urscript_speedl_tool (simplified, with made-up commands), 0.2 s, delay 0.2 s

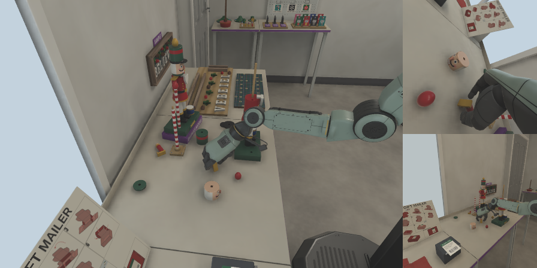R 29 707 726, -21 92 33, -84 0 -54, 22, tips 19 28 149, 20 85 150, 8 52 90, -13 48 80. Base. Camera 739, -2 61 80, 100 3 0

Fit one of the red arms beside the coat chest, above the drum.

speedl(in_tool([0.000, 0.000, 0.000, 0.00, 0.00, 0.00]), a=5)
rq_move(229)
set_thumb([0.001, 0.012, 0.000])
set_index([0.003, -0.017, 0.000])
set_middle([0.000, 0.000, 0.000])
set_ring([0.000, 0.000, 0.000])
set_base([0.000, 0.000, 0.00])
